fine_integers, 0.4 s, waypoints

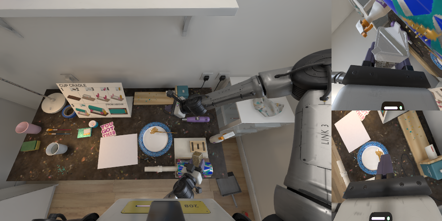R 444 -16 302, 18 69 -70, 97 -25 0, 0. L 175 -180 189, 69 -58 -44, 23 75 -62, 45. Base. Head 0 69. Camera 216 0 864, 36 0 -93, 0 -100 0
44374,-1621,30226,-20000,-15563,-8358,0,17456,-17967,18867,-771,21481,-8993,4459,0,0,0,2,11990

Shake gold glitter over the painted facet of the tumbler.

44381,-1616,30228,-20003,-15562,-8364,0,17047,-18210,19296,-196,20284,-8593,3479,-3,3,-1,-4,11990
